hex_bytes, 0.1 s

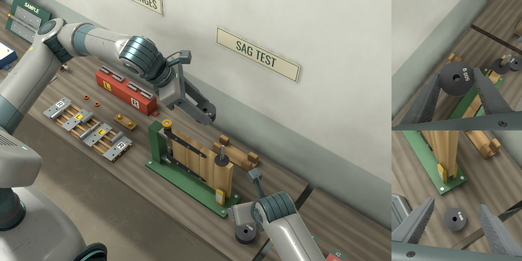R 127 1059 593, -12 86 50, 98 1 22, 78. L 16 906 802, 58 81 6, 9 0 -100, 57. Base. Camera 1196, -1 78 63, 100 1 0

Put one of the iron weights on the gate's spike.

7C580485680A7FC7F563F8748FE80B7DB803833A36800800800
